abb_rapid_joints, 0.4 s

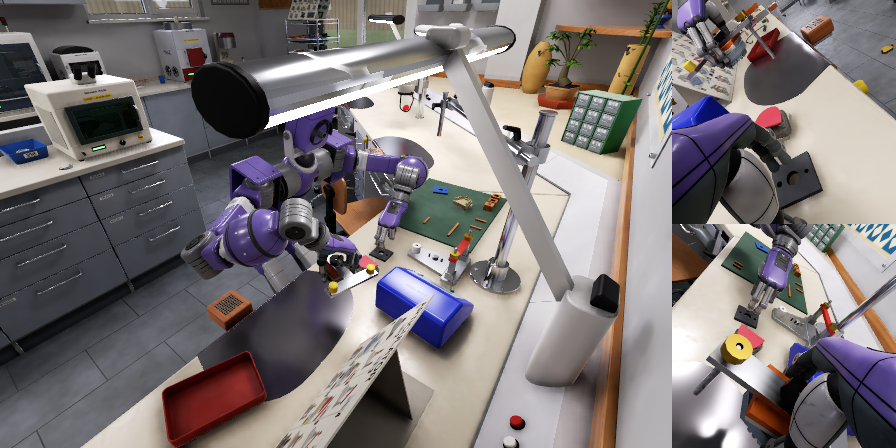R joints 110 67 -47 99 110 -90 -37, 486 -276 133, 4 -3 -100, 32 95 -1, 60, tips 15 10 124, 23 83 126, 6 86 126, -10 43 56. L joints 111 43 -66 116 95 -71 -11, 445 29 44, 0 0 -100, -14 99 0, 59, tips 15 -9 124, 24 -84 126, 6 -84 125, -10 -41 61. Torso joints 309. Base. Camera 889 -763 690, -54 64 -54, 78 63 -2
T_ROB_R: MoveAbsJ [110.2,67.3,-47.4,99.3,110.5,-89.9,-36.7], vmax, fine, tool0;
T_ROB_R: g_MoveTo 59.5;
T_ROB_R: Set_thumb [15.1,10.1,124.5];
T_ROB_R: Set_index [23.5,82.7,125.7];
T_ROB_R: Set_middle [6.3,86.5,126.1];
T_ROB_R: Set_ring [-10.0,43.3,56.1];
T_ROB_L: MoveAbsJ [110.7,42.9,-66.1,116.4,94.6,-71.1,-10.9], vmax, fine, tool0;
T_ROB_L: g_MoveTo 59.5;
T_ROB_L: Set_thumb [14.9,-9.3,124.2];
T_ROB_L: Set_index [24.2,-83.8,125.6];
T_ROB_L: Set_middle [6.5,-83.8,125.2];
T_ROB_L: Set_ring [-9.8,-40.9,60.7];
Set_torso [309.0];
Set_base [0.0,0.0,0.0];

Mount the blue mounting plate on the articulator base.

T_ROB_R: MoveAbsJ [110.4,67.3,-47.4,99.2,110.5,-90.1,-36.6], vmax, fine, tool0;
T_ROB_R: g_MoveTo 44.3;
T_ROB_R: Set_thumb [18.7,48.1,115.5];
T_ROB_R: Set_index [20.1,61.5,122.5];
T_ROB_R: Set_middle [7.8,68.2,123.4];
T_ROB_R: Set_ring [-9.9,43.4,56.2];
T_ROB_L: MoveAbsJ [109.8,67.2,-60.0,131.1,93.1,-69.5,6.8], vmax, fine, tool0;
T_ROB_L: g_MoveTo 59.7;
T_ROB_L: Set_thumb [15.0,-9.3,124.2];
T_ROB_L: Set_index [24.2,-83.9,125.6];
T_ROB_L: Set_middle [6.5,-84.2,125.2];
T_ROB_L: Set_ring [-9.8,-40.0,65.2];
Set_base [-0.2,0.0,0.0];
